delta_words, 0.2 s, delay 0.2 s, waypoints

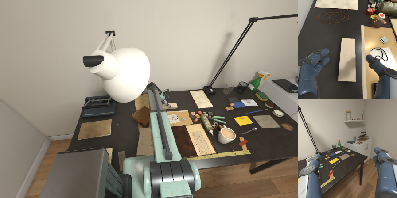R 685 442 39, 57 7 82, 82 2 -57, 126, tips 0 -75 146, 12 74 147, -12 74 147. L 176 775 735, 64 77 7, 12 0 -99, 92, tips 0 55 145, 12 -54 147, -12 -54 147. Camera 840, 0 71 71, 100 0 0

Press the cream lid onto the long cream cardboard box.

R right 0 L right 6 down 19 near 1 tipleft 1 close 27t500485500i500513500m500513500
